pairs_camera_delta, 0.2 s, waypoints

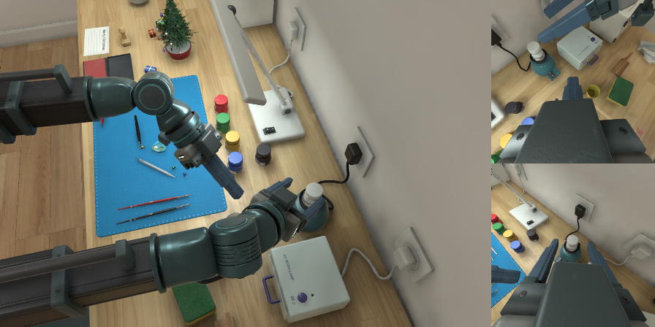R 104 54 710, 49 -23 84, 80 51 -33, 58. L -19 54 746, 57 73 38, -49 67 -56, 0. Camera 820, 0 -54 -84

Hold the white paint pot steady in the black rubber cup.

R: position x=+0 y=+15 z=+24 rotation rx=-0.1 ry=-0.1 rz=+0.0 | L: position x=+0 y=+16 z=+23 rotation rx=+0.1 ry=-0.1 rz=+0.1 grip=+1
